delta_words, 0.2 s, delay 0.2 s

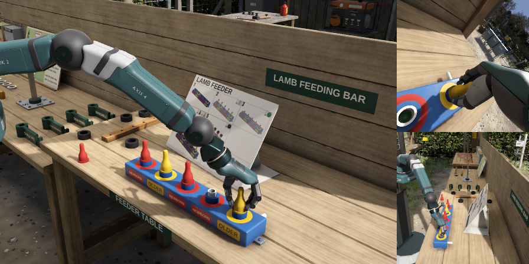R 120 608 890, 0 100 0, 99 0 -16, 26, tips 15 23 124, 24 64 126, 7 64 126. Base. Camera 698, 0 41 91, 100 -1 0

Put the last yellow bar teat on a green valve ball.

R right 0 open 16t500495500i500510500m500511500 B500500500
